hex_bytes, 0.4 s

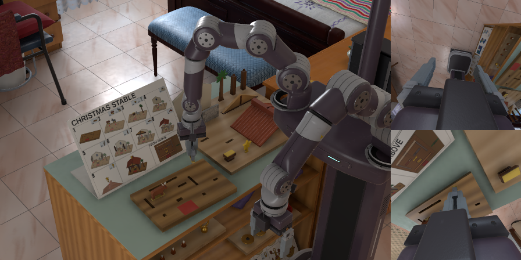R -16 1424 1696, -1 100 1, 97 1 24, 11. L 197 1230 1090, 0 100 0, -66 0 75, 94. Base. Camera 1523, 0 62 79, 100 0 0

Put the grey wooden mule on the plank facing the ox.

62570D8217FC818EC7FFF800800800800800800000800800800
